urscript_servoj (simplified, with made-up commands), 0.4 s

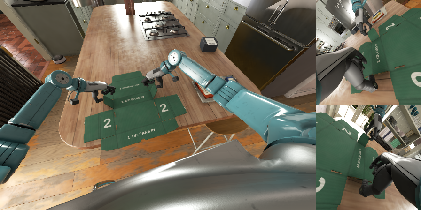R joints 52 25 -43 68 76 -67 -49, 558 -139 987, 4 8 -100, 37 92 9, 27, tips 16 18 106, 16 76 108, 6 44 75. L joints 54 24 -47 66 78 -64 -47, 559 119 986, 3 -8 -100, -37 93 -9, 28, tips 16 -18 106, 16 -77 107, 6 -44 74. Torso joints 429. Base. Head -18 55. Camera 100 -22 1475, 55 -18 -82, -31 -95 0
right: servoj([0.9031, 0.4387, -0.7433, 1.1818, 1.3282, -1.1614, -0.8497])
right: rq_move(183)
right: set_thumb([0.016, 0.018, 0.106])
right: set_index([0.016, 0.076, 0.108])
right: set_middle([0.006, 0.044, 0.075])
left: servoj([0.9441, 0.4185, -0.8224, 1.1553, 1.3618, -1.1229, -0.8250])
left: rq_move(182)
left: set_thumb([0.016, -0.018, 0.106])
left: set_index([0.016, -0.077, 0.107])
left: set_middle([0.006, -0.044, 0.074])
set_torso([0.429])
set_base([0.000, 0.000, 0.0000])
set_head([-0.3158, 0.9588])

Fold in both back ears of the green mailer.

right: servoj([0.9096, 0.3604, -0.7825, 1.2039, 1.2300, -1.1142, -0.7097])
right: rq_move(185)
right: set_thumb([0.017, 0.018, 0.106])
right: set_index([0.016, 0.077, 0.108])
left: servoj([0.9491, 0.3378, -0.8617, 1.1714, 1.2611, -1.0703, -0.6806])
left: rq_move(183)
left: set_thumb([0.017, -0.018, 0.106])
left: set_index([0.016, -0.077, 0.108])
left: set_middle([0.006, -0.044, 0.075])
